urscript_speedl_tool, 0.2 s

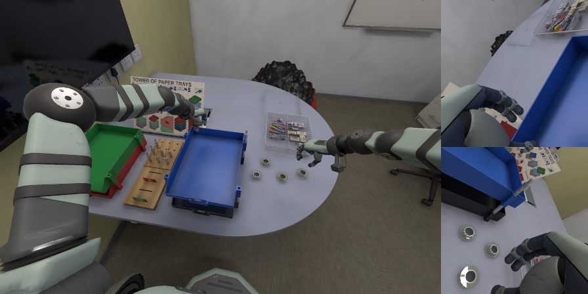R 314 505 379, 0 100 -1, -61 0 79, 29, tips 13 18 104, 20 60 106, 6 60 105, -9 34 55. L -87 489 550, 3 100 2, -43 3 -90, 36, tips 13 -15 104, 20 -63 105, 5 -64 105, -9 -34 55. Base. Camera 707, 0 75 66, 100 0 0

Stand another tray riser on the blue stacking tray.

speedl(in_tool([0.002, 0.001, -0.001, 0.00, 0.00, 0.00]), a=5) # right
rq_move(162) # right
set_thumb([0.000, 0.000, 0.000]) # right
set_index([0.000, 0.000, 0.000]) # right
set_middle([0.000, 0.000, 0.000]) # right
set_ring([0.000, 0.000, 0.000]) # right
speedl(in_tool([-0.211, 0.059, 0.069, -0.03, 0.02, -0.35]), a=5) # left
rq_move(140) # left
set_thumb([0.000, 0.000, 0.000]) # left
set_index([0.000, 0.000, 0.000]) # left
set_middle([0.000, 0.000, 0.000]) # left
set_ring([0.000, 0.000, 0.000]) # left
set_base([0.000, 0.000, 0.00])
